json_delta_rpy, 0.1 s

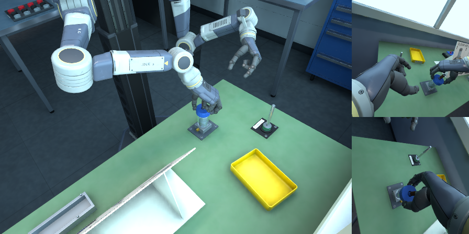R 472 -16 113, -13 -12 -98, 72 67 -18, 47, tips 16 15 125, 24 77 125, 6 77 125, -10 40 60, -21 40 54. L 472 172 184, 0 -82 -58, -100 0 0, 38, tips 15 -10 125, 15 -83 125, 6 -43 74, -10 -40 66, -21 -40 60. Base. Camera 907 -473 751, -55 41 -73, 66 75 -7

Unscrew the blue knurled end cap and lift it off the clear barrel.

{"right": {"position": {"x": -0.4, "y": 0.0, "z": 0.1}, "rotation": {"roll": -0.1, "pitch": 0.0, "yaw": 9.2}, "grip": 0.33}}
